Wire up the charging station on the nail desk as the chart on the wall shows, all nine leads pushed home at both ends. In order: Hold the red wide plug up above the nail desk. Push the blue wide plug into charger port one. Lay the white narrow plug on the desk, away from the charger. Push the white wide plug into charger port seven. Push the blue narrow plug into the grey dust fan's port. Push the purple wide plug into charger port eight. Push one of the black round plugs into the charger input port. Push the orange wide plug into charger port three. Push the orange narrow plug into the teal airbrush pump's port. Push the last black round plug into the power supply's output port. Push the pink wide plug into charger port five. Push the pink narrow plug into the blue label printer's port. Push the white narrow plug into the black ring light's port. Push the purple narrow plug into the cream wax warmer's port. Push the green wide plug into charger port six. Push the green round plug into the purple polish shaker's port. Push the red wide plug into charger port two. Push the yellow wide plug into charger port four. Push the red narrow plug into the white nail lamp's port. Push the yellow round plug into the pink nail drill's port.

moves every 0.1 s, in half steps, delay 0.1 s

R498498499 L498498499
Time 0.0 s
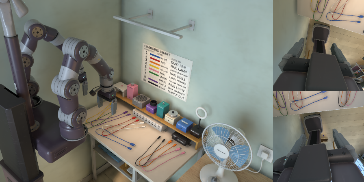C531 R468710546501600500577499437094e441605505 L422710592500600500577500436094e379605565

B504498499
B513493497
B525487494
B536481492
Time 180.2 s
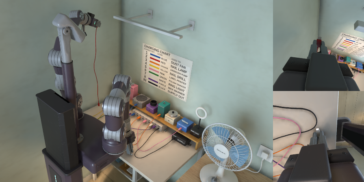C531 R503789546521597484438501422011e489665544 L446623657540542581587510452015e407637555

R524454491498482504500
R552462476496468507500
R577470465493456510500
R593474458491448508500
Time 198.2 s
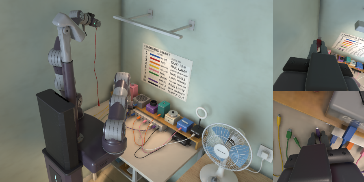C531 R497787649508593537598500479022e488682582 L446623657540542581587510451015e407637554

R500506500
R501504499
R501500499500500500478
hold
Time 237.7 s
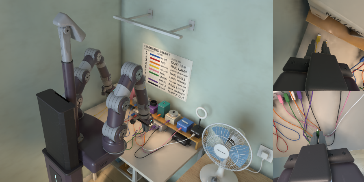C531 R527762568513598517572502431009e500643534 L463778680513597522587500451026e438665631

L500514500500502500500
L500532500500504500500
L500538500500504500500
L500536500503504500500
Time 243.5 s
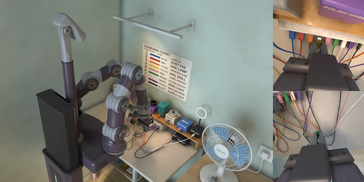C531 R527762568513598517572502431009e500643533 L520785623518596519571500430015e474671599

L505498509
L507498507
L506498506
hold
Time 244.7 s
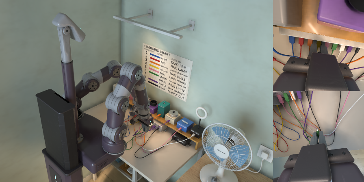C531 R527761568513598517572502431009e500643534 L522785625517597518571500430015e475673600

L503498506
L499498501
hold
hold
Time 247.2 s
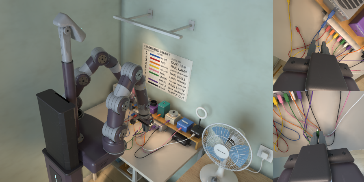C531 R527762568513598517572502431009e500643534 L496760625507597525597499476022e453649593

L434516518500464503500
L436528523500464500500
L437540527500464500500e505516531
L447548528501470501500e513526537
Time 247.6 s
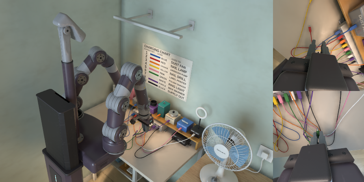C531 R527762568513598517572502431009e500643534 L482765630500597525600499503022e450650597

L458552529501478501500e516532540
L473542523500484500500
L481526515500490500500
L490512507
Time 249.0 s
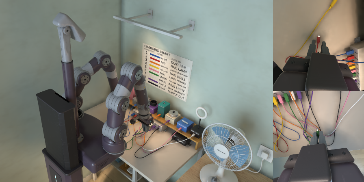C531 R527762568513598517572502431009e500643534 L473782637493597524597500526022e455661607

L497528500501496499500
L496516501
L499510501
L499508501
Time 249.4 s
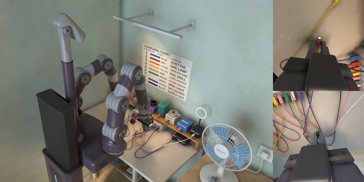C531 R527762568513598517572502431009e500643534 L472789637493597525596500528022e458667609

L499504501
hold
hold
L500502500500500500478
hold
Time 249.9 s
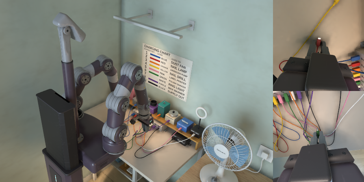C531 R527762568513598517572502431009e500643534 L472789637493597525596500528022e458668609

hold
hold
hold
hold
L499478496
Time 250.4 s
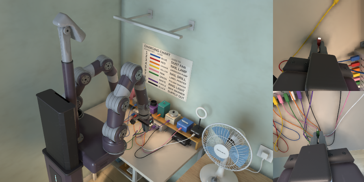C531 R527762568513598517572502431009e500643534 L473789638493597525596500528011e458668609

R498498504 L500454494500506500500
R499492523 L496440510501520501500
R502488545501500499500 L489436532500538503500
R504484574503500497500 L486432555501554504500
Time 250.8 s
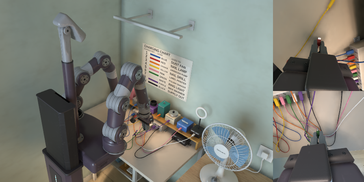C531 R527761571514598517572502431009e500644534 L472780639495596526599500517011e455661607

R506482591503500497500 L486432569504564504500
R506484591503500497500 L487438573504560504500
R507486582504500496500 L493446571503554503500
R509492579 L495450573504550502500
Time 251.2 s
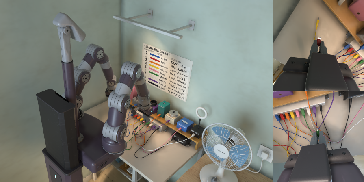C531 R529758590516597518572501430009e499646542 L470766653505596527596503474011e445651610

R518498585503500497500 L501454582504548502500
R522504584504500496500 L502458586504546502500
R525510576504500496500 L505464584503540500500
R524514563 L507472571504534499500
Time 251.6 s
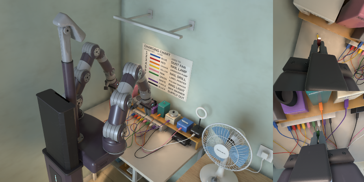C531 R533758608518596519571500430009e501652552 L470757672514596526582504442011e438650615

R519512543503500497500 L506480550504526499500
R512506527 L501486530503516500500
R505502511 L500490511
hold
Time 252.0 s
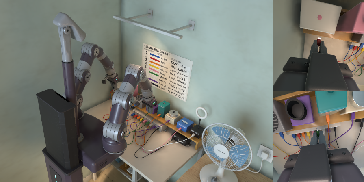C531 R537760617520596520571500430009e504658559 L471754682518595525571504430011e436653620

hold
hold
hold
R500498497
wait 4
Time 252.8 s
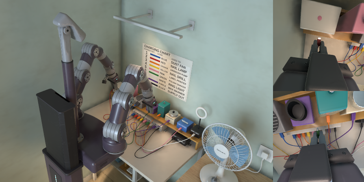C531 R537760617520596520571500430009e504658559 L471753682518595525571505430011e436653620

R499498496
hold
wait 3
R484506515
R470514532
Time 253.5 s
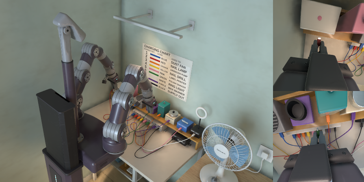C531 R537760617520596520571500430009e504658559 L471753682518595525571505430011e436653620

R467522537
R471524536501498499500
R485522522
R497516508
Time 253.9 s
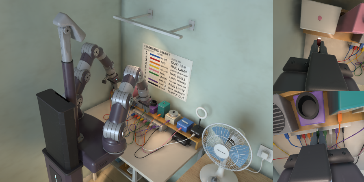C531 R530765625520596520572499430009e501663565 L471753682518595525571505430011e436653620

R504510502
R506502503
R506500503
R506498503
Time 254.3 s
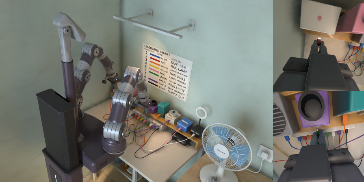C531 R531768627520596520572500431009e501665567 L471753682518595525571505430011e436653620

R507498504
R507498504
R510498507
R512498510
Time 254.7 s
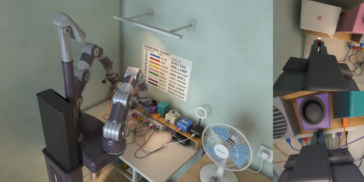C531 R532768628520596520572499430009e502666568 L471753682518595525571505430011e436653620

R514498512
R514498512
hold
R504498504
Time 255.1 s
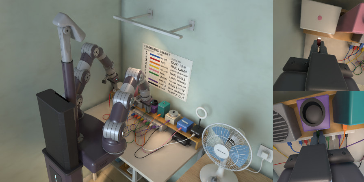C531 R534768630520596520572499430009e503668569 L471753682518595525571505430011e436653620

hold
hold
R506498506 L501498499
R511498509
R512498513
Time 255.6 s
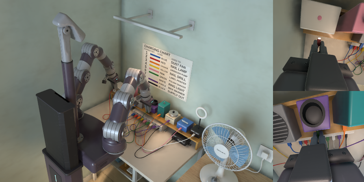C531 R535768630520596519572499430009e504668569 L471753681518595525571505430011e436653620

R512498516
hold
hold
R504498507
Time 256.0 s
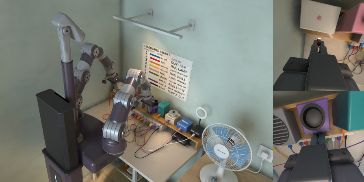C531 R536768631519596519572499430009e505670570 L471753681518595525571505430011e436653620

R501498504
R500498503
hold
hold
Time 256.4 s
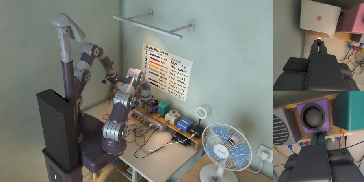C531 R536768631520596519572499430009e504669570 L472753682518595525571505430011e436653621

hold
L487510512
L475524526
L465534536
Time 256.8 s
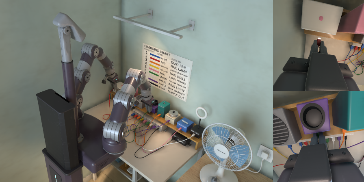C531 R536768631520596520572499430009e504669570 L470755684518595525571505430011e436654621

L462538542503500500500
L469538535
L481534524
L493528513
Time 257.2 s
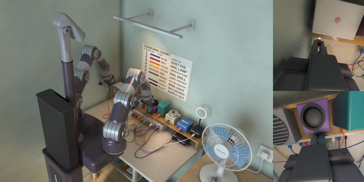C531 R536768631520596519572499430009e504669570 L463763692518595525571505430011e434660629

L500522506
L503512503
L504504502
L504500502
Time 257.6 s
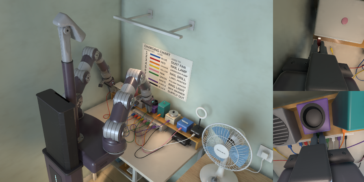C531 R536768631520596519572499430009e504669570 L463768693518595526571505430011e434663633

L506498503
L506498503
L504498504
L506498506
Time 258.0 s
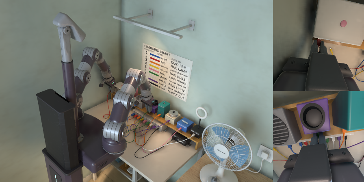C531 R536768631520596519572499430009e504669570 L464768694518595526571505430011e435664633

L510496507
L508496506
hold
hold
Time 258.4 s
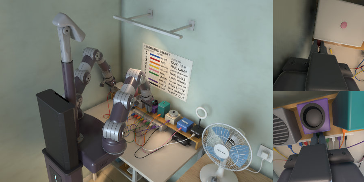C531 R536768631520596520572499430009e504669570 L465768695518595525571505430011e436665634

L508496509
L511496512
L512496513
L514496514
hold
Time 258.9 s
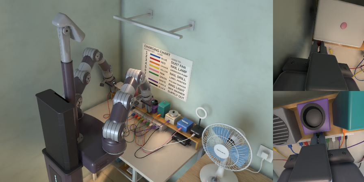C531 R536768631520596520572499430009e504670570 L465768695517596524571505430011e436666634

hold
L510498510
L506498506
L504496504
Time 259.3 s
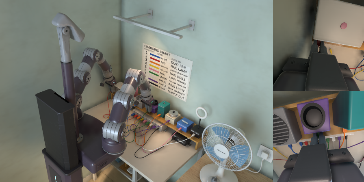C531 R536768631520596520572499430009e504670570 L465768695517596524571505430011e436666634

hold
hold
L508496509
L512496510
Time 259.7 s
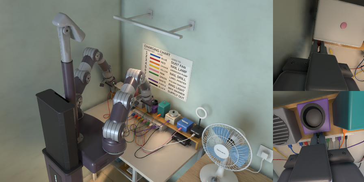C531 R536768631520596520572499430009e504669570 L465768695518595525571505430011e436665634

L515496513
L515496516
L517496517
L515498516
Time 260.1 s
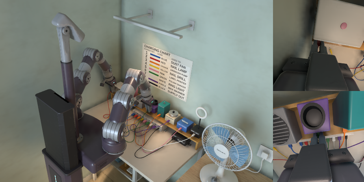C531 R535767631520596520572499430009e504670570 L465768695517596523571505430011e436666634

R504500502500500500500 L511498512
L507498507
hold
R501498501
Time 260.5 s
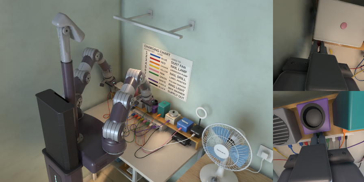C531 R536768631520596520572499430009e504670570 L465768695518595524571505430011e436666634

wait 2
L508498506507502496500
L507498504510502493500
L506500503512502492500
L506500503510500493500
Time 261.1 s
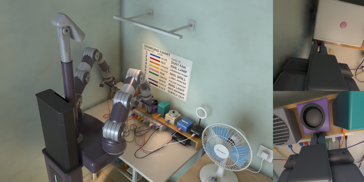C531 R536768631520596520572499430009e504670570 L465768695520594527571505430011e435665633

L503498503
L503498503503500497500
hold
hold
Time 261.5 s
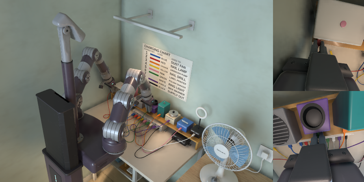C531 R536768631520596520572499430009e504669570 L465768695523593530571505430011e434664633

L508496506
L511496509
L512496513
L515496516
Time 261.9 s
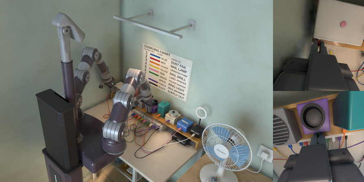C531 R536768631520596520572499430009e504670570 L465768695523593530571505430011e435664633

hold
hold
L511496512
L507496507
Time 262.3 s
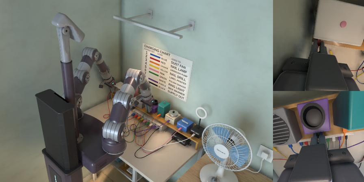C531 R535767631520596520572499430009e504670570 L465768695522593529571505430011e435665634

hold
L507496507
hold
hold
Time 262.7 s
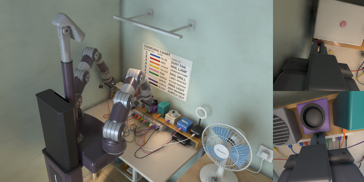C531 R536768631520596520572499430009e504669570 L465768695523593529571505430011e434664633

L508498506507500496500
L507498504510500493500
L506498503509500492500
L506498503509500495500
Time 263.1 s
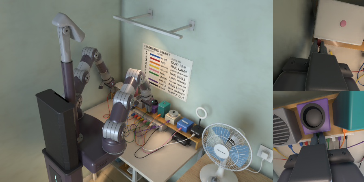C531 R536768631520596520572499430009e504670570 L465769695525591532571505430011e434664633

L503498503
hold
hold
L508496506
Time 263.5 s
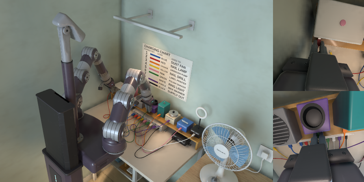C531 R536768631520596520572499430009e504669570 L465769695527590535571505430011e433664633

L511496509
L514496512
L515496516
L517496517
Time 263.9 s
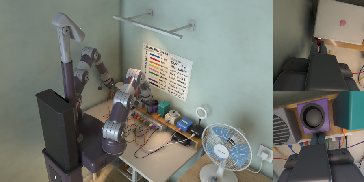C531 R536768631520596520572499430009e504670570 L465769695527590534571505430011e434664633

L515496516
L511496512
L508496509
L507496507
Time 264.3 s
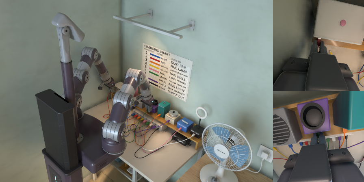C531 R535767631520596520572499430009e504670570 L465769695527590534571505430011e434664633

hold
hold
L511494506494500506500
L510492504486500514500
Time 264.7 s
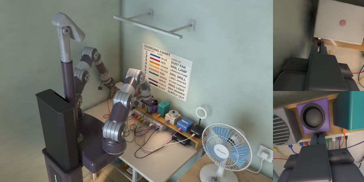C531 R536768631520596520572499430009e504669570 L465769695527590534571505430011e434664633

L508492503484500518500
L507492502484498518500
L506492503491498511500
hold
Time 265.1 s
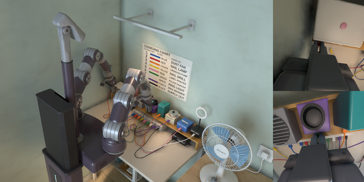C531 R536768631520596520572499430009e504669570 L465768695514597521571505430011e437666634

hold
L508496506
L511496509
L515496513
